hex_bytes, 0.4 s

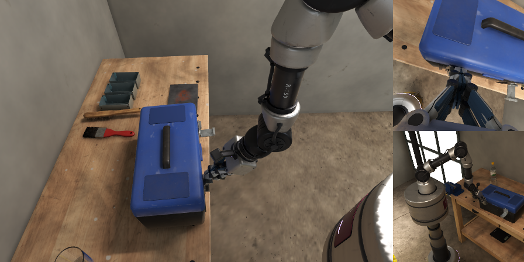R 14 640 368, -51 86 9, -6 -14 99, 0. Camera 807, -5 77 64, 100 6 0

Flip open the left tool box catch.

6D67F27FC800800800FF6
